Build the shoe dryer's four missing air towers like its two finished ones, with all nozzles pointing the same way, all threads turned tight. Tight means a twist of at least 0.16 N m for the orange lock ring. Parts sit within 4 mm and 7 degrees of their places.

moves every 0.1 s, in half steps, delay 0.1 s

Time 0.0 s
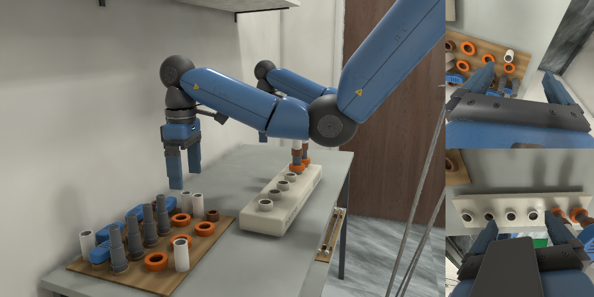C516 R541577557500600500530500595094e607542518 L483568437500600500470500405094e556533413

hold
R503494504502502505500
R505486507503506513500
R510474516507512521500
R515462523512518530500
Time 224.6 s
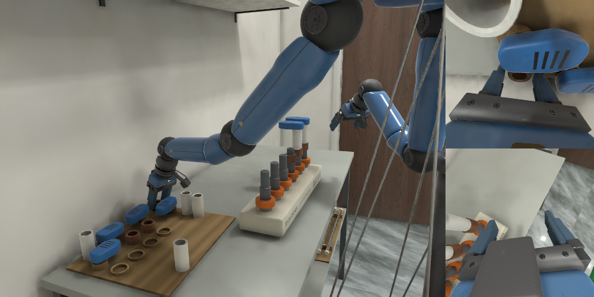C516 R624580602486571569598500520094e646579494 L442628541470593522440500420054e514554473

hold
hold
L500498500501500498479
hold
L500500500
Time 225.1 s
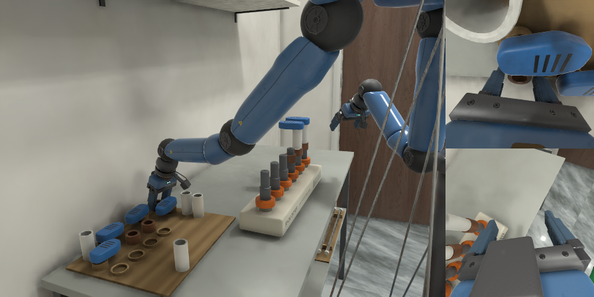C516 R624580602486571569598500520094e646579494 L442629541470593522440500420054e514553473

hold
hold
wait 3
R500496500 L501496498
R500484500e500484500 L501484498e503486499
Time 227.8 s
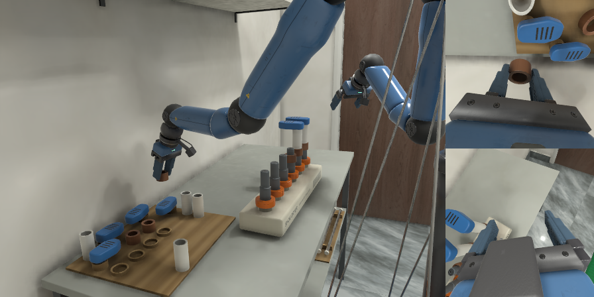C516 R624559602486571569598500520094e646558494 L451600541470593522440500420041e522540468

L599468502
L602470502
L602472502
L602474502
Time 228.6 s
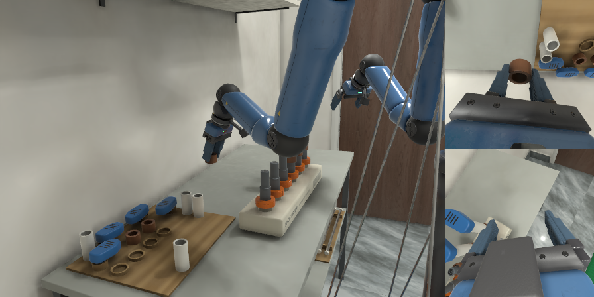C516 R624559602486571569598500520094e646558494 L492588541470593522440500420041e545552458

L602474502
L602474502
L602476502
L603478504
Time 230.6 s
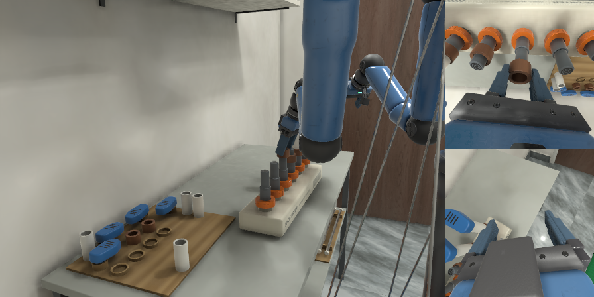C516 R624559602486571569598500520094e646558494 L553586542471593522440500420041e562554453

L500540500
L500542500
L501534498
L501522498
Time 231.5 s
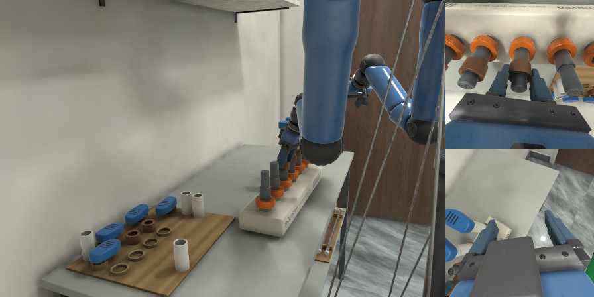C516 R625559602486571569598500520094e646558494 L554597542470593522440500420041e561555451

hold
hold
hold
hold
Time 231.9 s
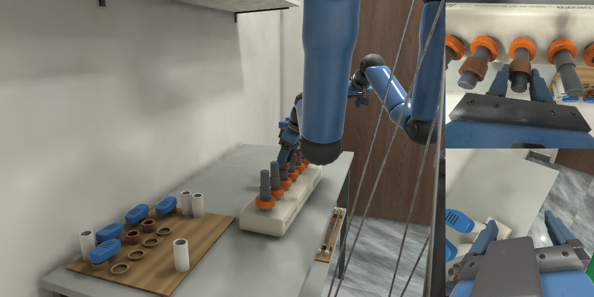C516 R625559602486571569598500520094e646558494 L554597542470593522440500420043e562555451

hold
hold
hold
L501478498
L498458499
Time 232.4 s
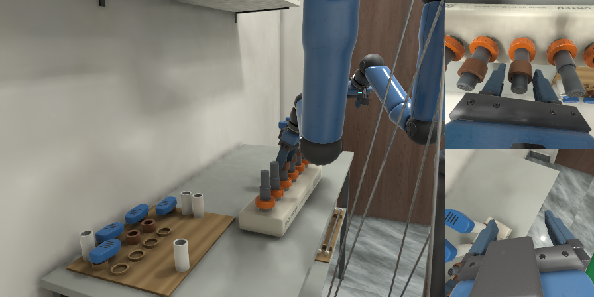C516 R624559602486571569598500520094e646558494 L554597542471593521440500420054e561555451

L494436499
L486422493
L473428487
L461448480
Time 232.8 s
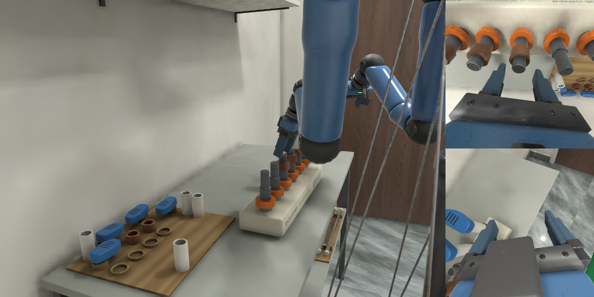C516 R625559602486571569598500520094e646558494 L553587542471593522440500420054e561554453

L443476472
L427502464502500501500
L414522457
L408530456
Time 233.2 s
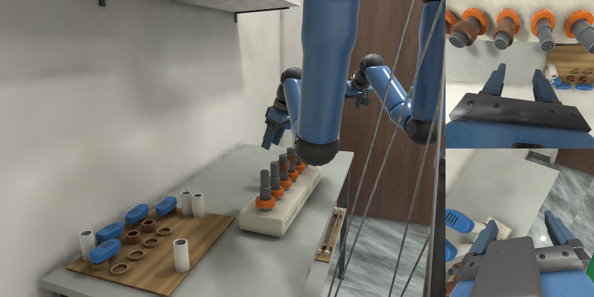C516 R625559602486571569598500520094e646558494 L540578535471593522440500420054e558555449

L406528456
L404526455
L405526453
L405526453
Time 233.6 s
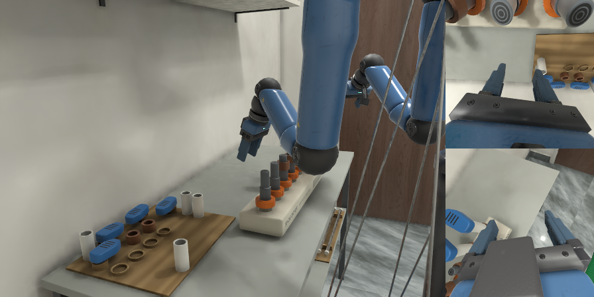C516 R624559602486571569598500520094e646558494 L519584526471593523440501420054e556557440

L404528455
L406534456
L409538455
L409540455
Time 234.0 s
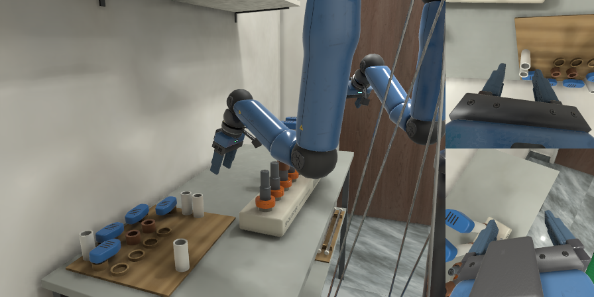C516 R625559602486571569598500520094e646558494 L498591516471593523440501420054e554557436

L410542457
L410544457
L408542456
L408540456
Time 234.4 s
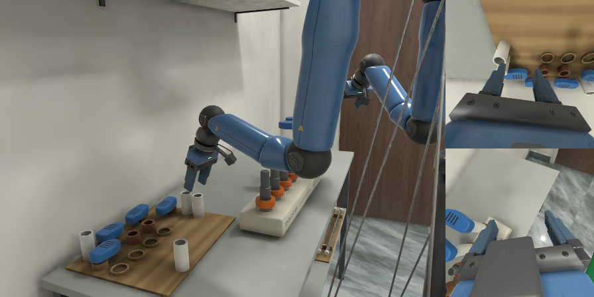C516 R625559602486571569598500520094e646558494 L478601506471593523440501420054e550557437

L408538456
L408536456
L408536456
L408536456
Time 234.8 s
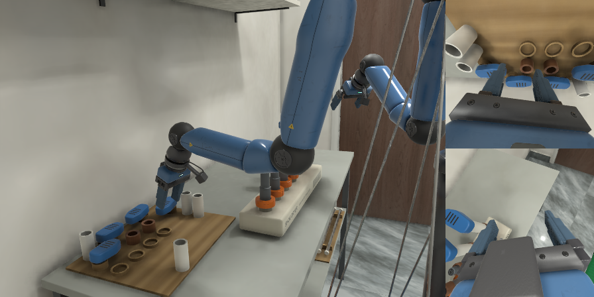C516 R624559602486571569598500520094e646558494 L457609496471593523440501420054e541556439

L415532460
L425528467501500503500
L445522475
L466514483
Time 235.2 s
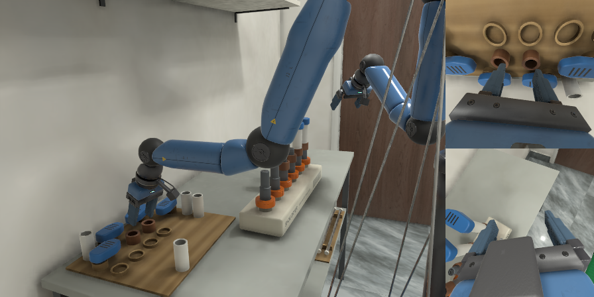C516 R624559602486571569598500520094e646558494 L438617488470593523440501420054e528552442

L484506492
hold
L502500501
hold
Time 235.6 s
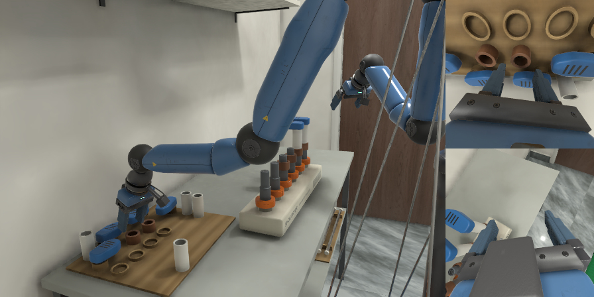C516 R624559602486571569598500520094e646558494 L434619485470593523440501420054e524550442

hold
hold
L500518500
L500538500
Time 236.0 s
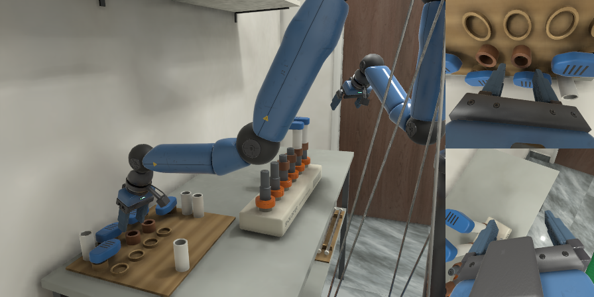C516 R624559602486571569598500520094e646558494 L434619485470593523440500420054e524550442

L500546500
L500542500
L500526500
L500510500
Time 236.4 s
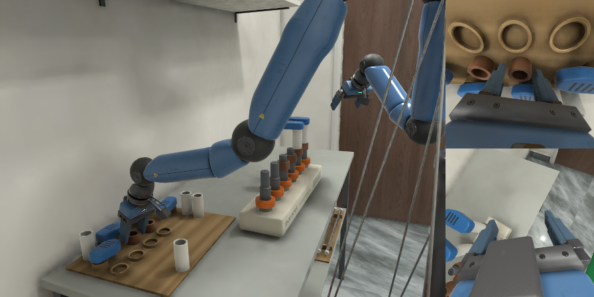C516 R624559602486571569598500520094e646558494 L434629485470593523440500420054e522549443

hold
hold
L500498500498500499480
hold
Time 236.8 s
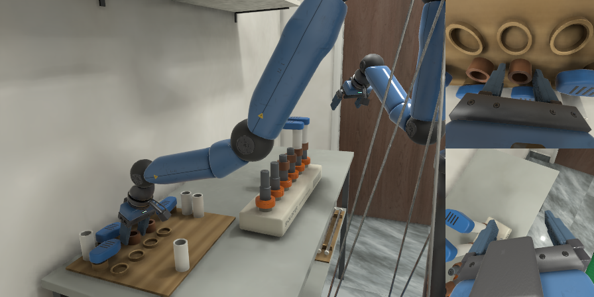C516 R625559602486571569598500520094e646558494 L434630485470593523440500420054e521548444

L500500500
hold
hold
hold
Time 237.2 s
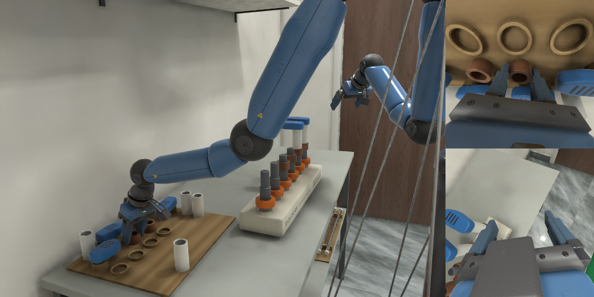C516 R624559602486571569598500520094e646558494 L434630486470593522440500420041e521548444

hold
L500500500500500500492
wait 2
L502482501500500500490
L508462502
L525446508
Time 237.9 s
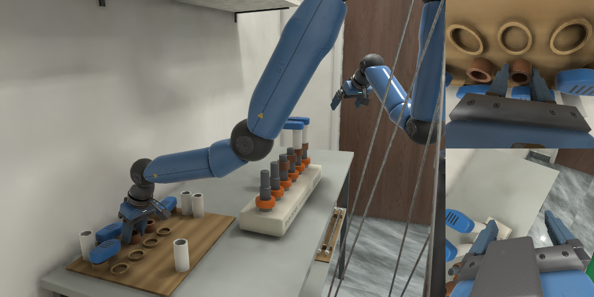C516 R624559602486571569598500520094e646558494 L434628486470593522440500420041e522549444

L546436516
L567436522
L582444528
L590452531
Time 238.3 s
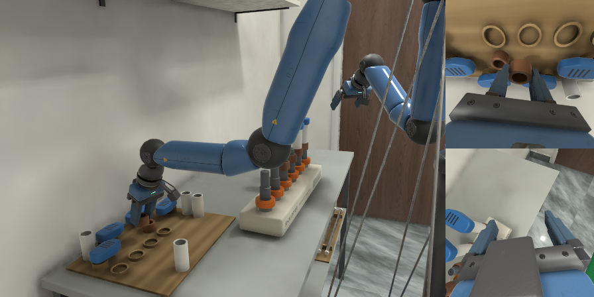C516 R624559602486571569598500520094e646558494 L443615489470593522440500420041e532553441

L591454532
L591456532
L593458533
L593458533
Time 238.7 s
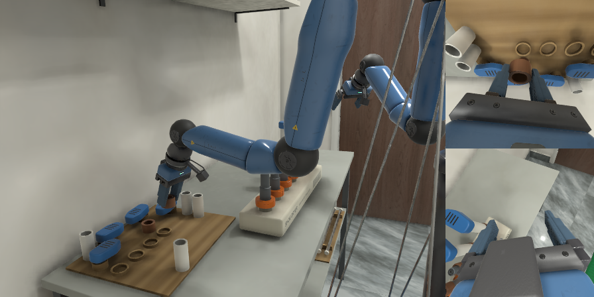C516 R624559602486571569598500520094e646558494 L463605495470593522440500420041e546557437

L592460535
L594462536
L595462534
L595462534
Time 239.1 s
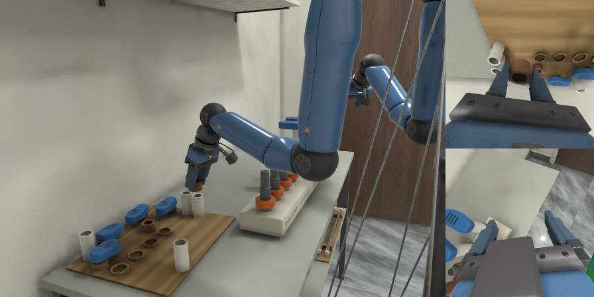C516 R625559602486571569598500520094e646558494 L481597501470593522440500420041e555558432

L595462534
L593462533
L593460533
L595460534
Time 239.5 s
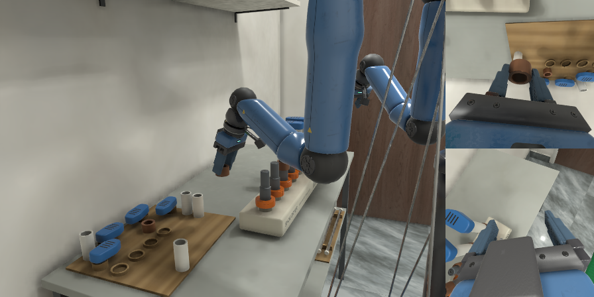C516 R624559602486571569598500520094e646558494 L504587509470593522440500420041e558558430

L594462536
L596468536
L597480535
L590496531
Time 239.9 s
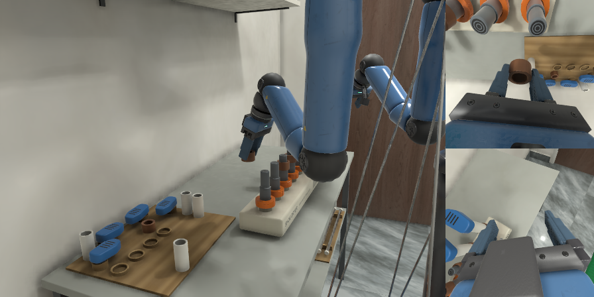C516 R624559602486571569598500520094e646558494 L525579516470593522440500420041e558558432

L577512529
L556518521
L536516513
L517510506
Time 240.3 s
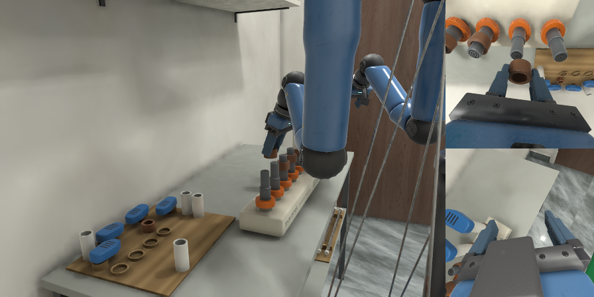C516 R625559602486571569598500520094e646558494 L541580522470593522440500420041e559558436

hold
hold
hold
L500508500
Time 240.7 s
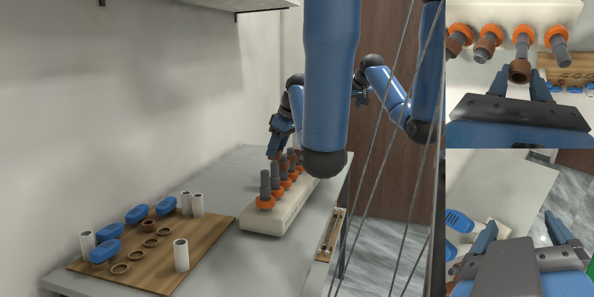C516 R624559602486571569598500520094e646558494 L543581523470593522440500420041e559558436

L498518499
L498520499
L500520500
L501526498
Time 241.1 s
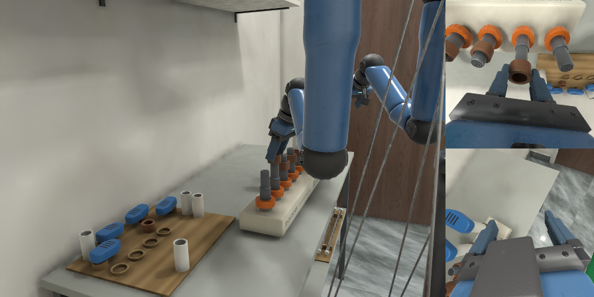C516 R625559602486571569598500520094e646558494 L543585523470593522440500420041e559558435

L501534498
L500542500
L500546500
L500536500
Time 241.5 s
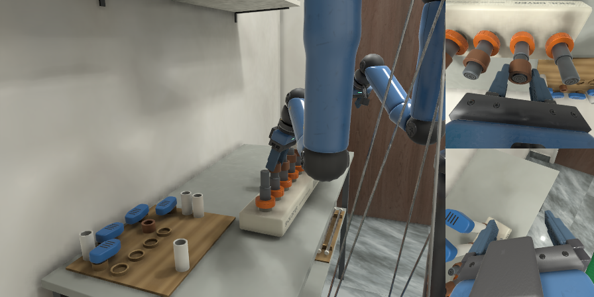C516 R624559602486571569598500520094e646558494 L543592523470593522440500420041e559558432

L500522500
L500510500
hold
hold
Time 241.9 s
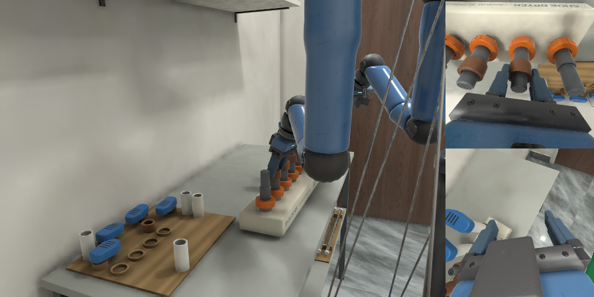C516 R625558602486571569598500520094e646558494 L543597523470593522440500420041e559558431

hold
L500504500499498497513
hold
L500502500500500500500
hold
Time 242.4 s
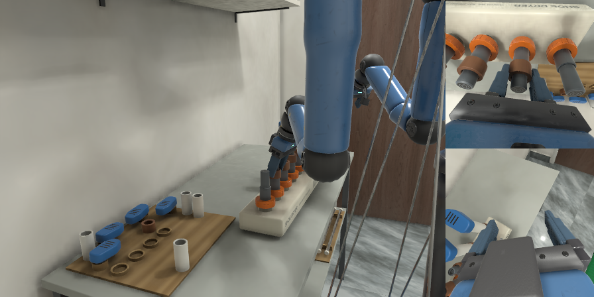C516 R625559602486571569598500520094e646558494 L543597523471593522441500419041e559558431

hold
hold
hold
hold
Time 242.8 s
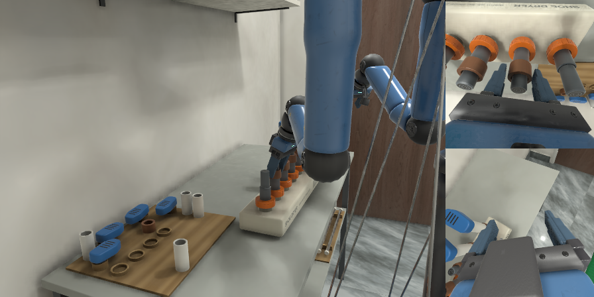C516 R625559602486571569598500520094e646558494 L543597523470593522441500420054e559558431

hold
hold
L500482500
L498460499
L494434499
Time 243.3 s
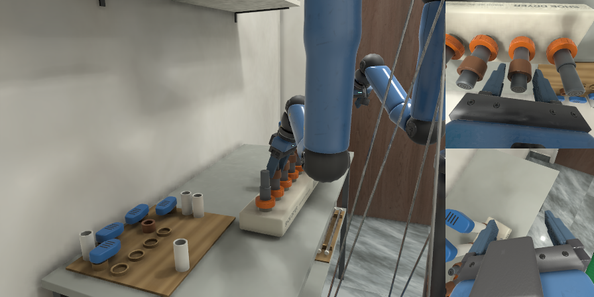C516 R625559602486571569598500520094e646558494 L543596523470593522441500420054e559558431

L486420497498500499500
L471424495
L456440489498502499500
L436466486497502496500
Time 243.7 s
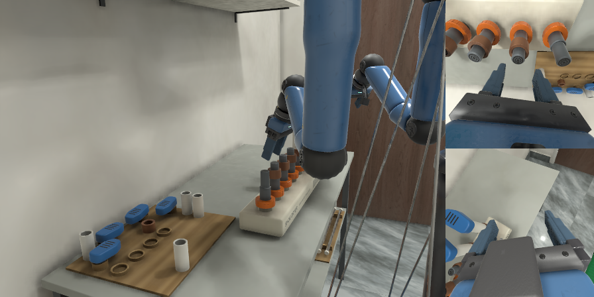C516 R625559602486571569598500520094e646558494 L540580522471593522440500420054e559558436

L419490484497502496500
L407512481496502498500
L402526478496504498500
L402536478497504496500
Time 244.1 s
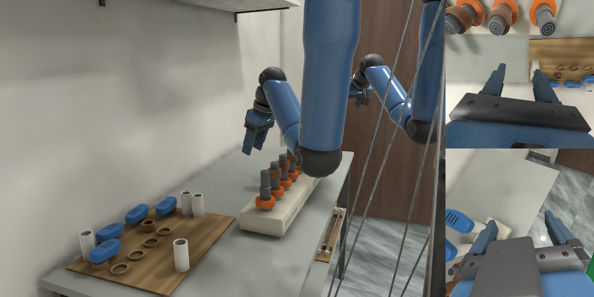C516 R624559602486571569598500520094e646558494 L523577519474594520439500421054e556557437

L403542479
L405546480498502499500
L407550481496502498500
L407552481497502496500
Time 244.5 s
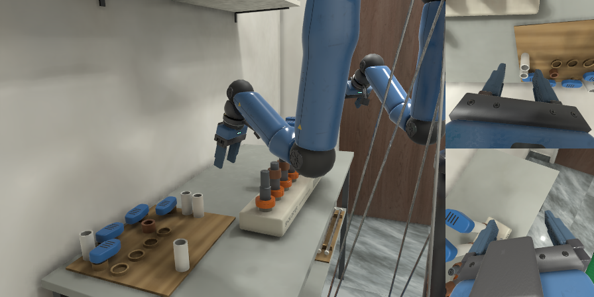C516 R624559602486571569598500520094e646558494 L501586514477595519437500422054e553557438

L409554481497504496500
L409552481496504498500
L407552481496502498500
L407552481496502498500
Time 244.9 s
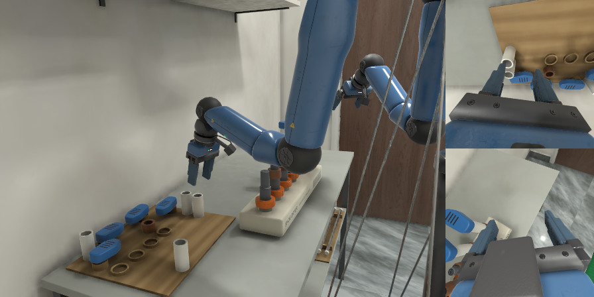C516 R624559602486571569598500520094e646558494 L481598510480596517435500424054e546556442

L407552481496502498500
L407550481498502499500
L409550481499504497500
L417546483497502496500
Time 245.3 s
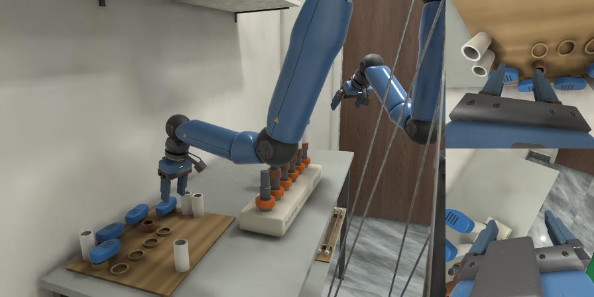C516 R624559602486571569598500520094e646558494 L460609506483597516434500425054e534552447

L427540486496502498500
L446530491
L467520495
L486510497
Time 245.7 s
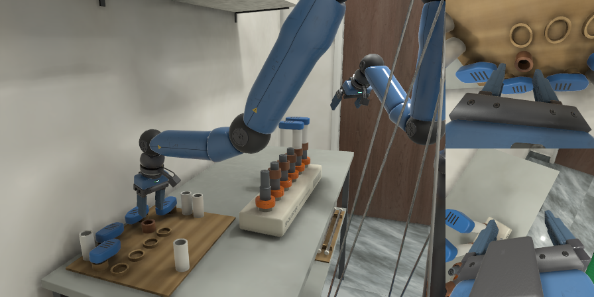C516 R624559602486571569598500520094e646558494 L444618502485598514432500426054e520545452

hold
hold
hold
L500518500
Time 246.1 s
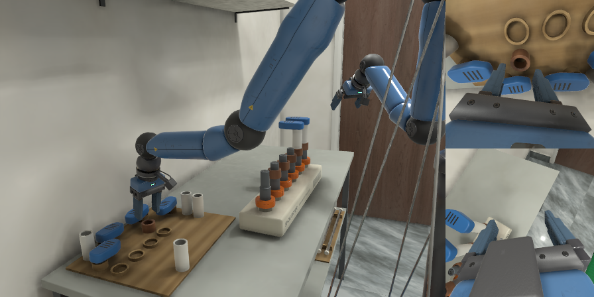C516 R624559602486571569598500520094e646558494 L442619502485598514432500426054e518544453

L500538500
L500546500
L500542500
L500526500
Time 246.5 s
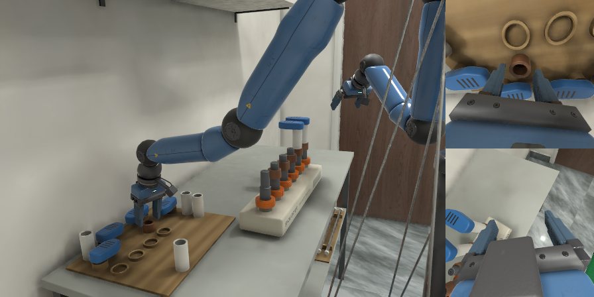C516 R624559602486571569598500520094e646558494 L442626502485598514432500426054e516543454

L500508500
hold
L502500501500500500479
L500500500
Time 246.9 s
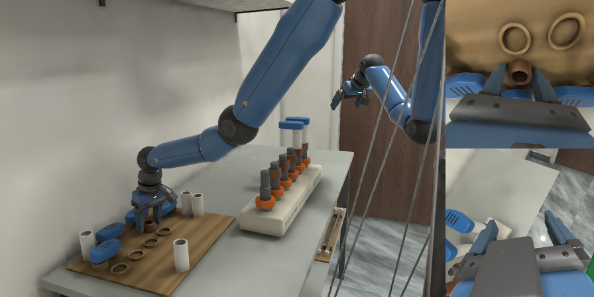C516 R624559602486571569598500520094e646558494 L442629502485598514432500426054e514542455

hold
hold
hold
hold
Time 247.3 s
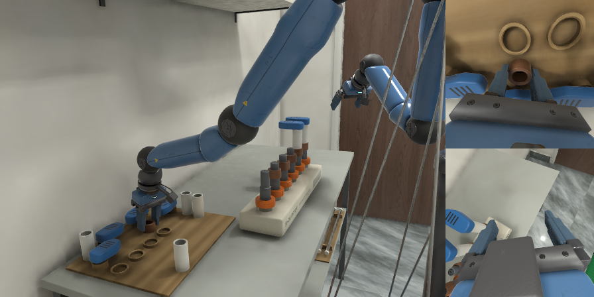C516 R624559602486571569598500520094e646558494 L442630502485598514432500426042e514541455

hold
hold
L503482499
L507462499500502500500
L524444501500504500500
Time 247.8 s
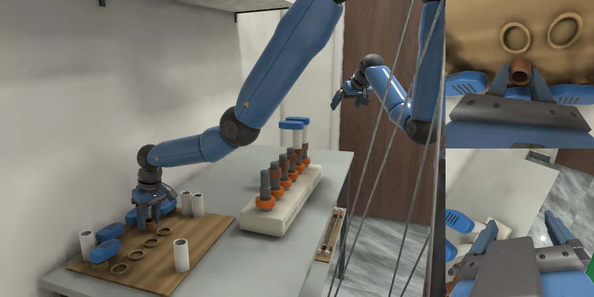C516 R624559602486571569598500520094e646558494 L442628502485598514432500426042e515542455

L544432502500506500500
L566430502500508500500
L582434501498510499500
L589440500498512499500
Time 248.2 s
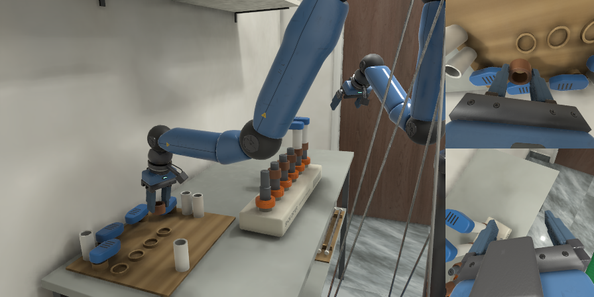C516 R624559602486571569598500520094e646558494 L454613502485598515429500430042e527549449

L592444503501512498500
L592444503501512498500
L593444502501512498500
L593446502501514498500
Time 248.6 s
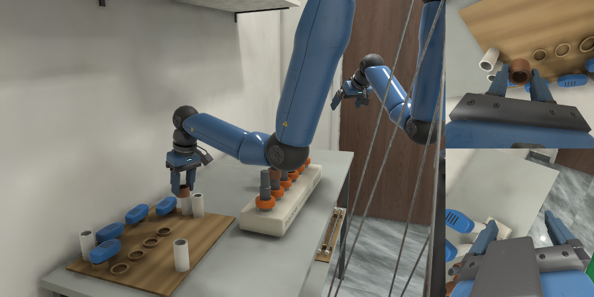C516 R624559602486571569598500520094e646558494 L473600502486598516423500437042e541555443

L595446502499514497500
L597448503498512499500
L597452502500512500500
L599456502501514498500
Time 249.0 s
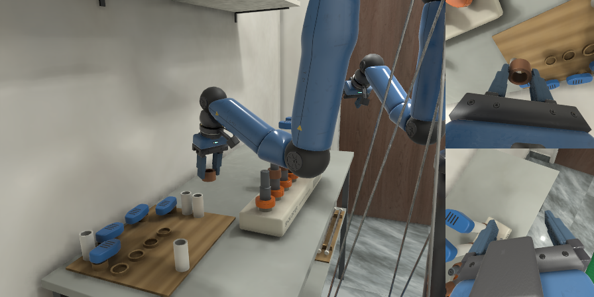C516 R624559602486571569598500520094e646558494 L494588502488598517417499444042e550557437

L599460502499514497500
L602468502499514497500
L604476502501514498500
L597492502501512498500
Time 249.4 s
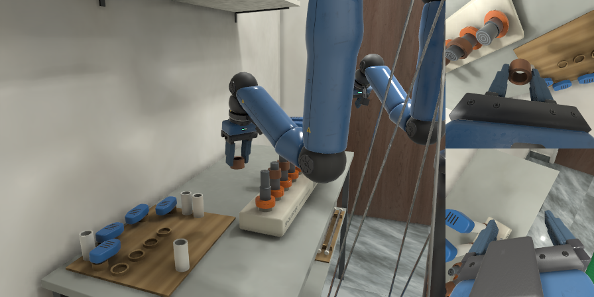C516 R624559602486571569598500520094e646558494 L516580502490598518412500453041e557558431

L586504502500512500500
L562510502500510500500
L539512502
L519508503
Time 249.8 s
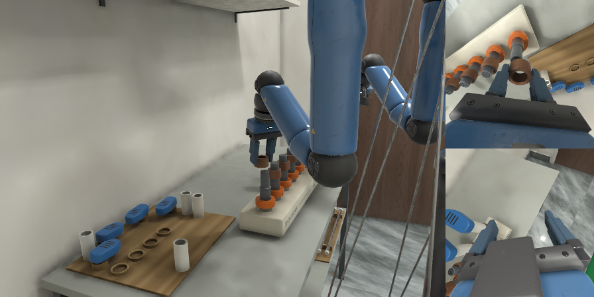C516 R625559602486571569598500520094e646558494 L531580502491598519408499460041e560558424

hold
hold
L500500500
L500502500
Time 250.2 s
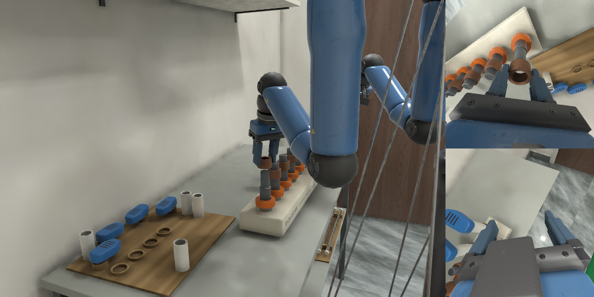C516 R624559602486571569598500520094e646558494 L534581503491598519408500460041e561558423

L500510500501502498500
L500516500499502497500
L500518500
L500518500
